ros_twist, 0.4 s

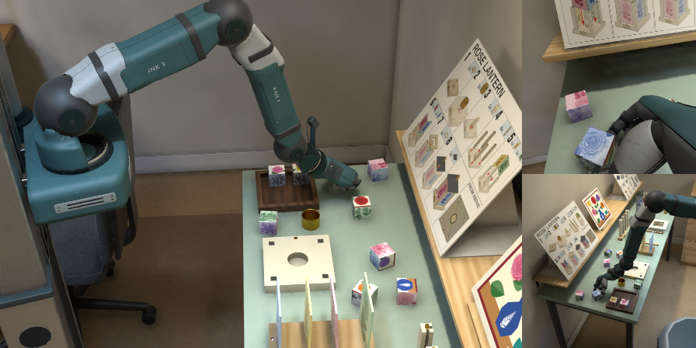R 663 112 28, 31 60 -74, 70 -67 -26, 25, tips 15 19 124, 15 74 126, 6 44 74. Base. Camera 107 -1202 1129, 20 77 -60, 96 -29 -4

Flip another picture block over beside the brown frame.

twist: {linear: {x: 0.003, y: 0.002, z: 0.006}, angular: {x: -0.09, y: 0.10, z: 0.09}}
gripper: {position: 0.009}
thumb: {thumb_x: 0.000, thumb_y: 0.005, thumb_z: -0.002}
index: {index_x: 0.000, index_y: -0.005, index_z: -0.002}
middle: {middle_x: 0.000, middle_y: 0.000, middle_z: -0.008}
cmd_vel: {linear: {x: 0.000, y: 0.000}, angular: {z: 0.000}}
